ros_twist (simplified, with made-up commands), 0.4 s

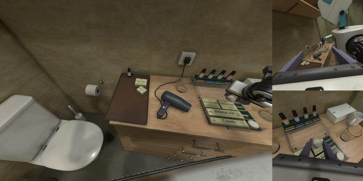R 367 -579 99, 40 -54 -74, -81 -59 -1, 44. L 249 255 383, 18 -98 -7, -98 -17 -9, 128. Base. Camera 148 -14 489, 66 -11 -74, -17 -99 0

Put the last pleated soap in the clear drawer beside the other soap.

right_twist: {linear: {x: -0.150, y: -0.146, z: -0.068}, angular: {x: 0.00, y: 0.00, z: -0.82}}
right_gripper: {position: 0.041}
left_twist: {linear: {x: 0.000, y: 0.000, z: 0.000}, angular: {x: 0.00, y: 0.00, z: 0.00}}
left_gripper: {position: 0.128}
cmd_vel: {linear: {x: 0.000, y: 0.000}, angular: {z: 0.000}}
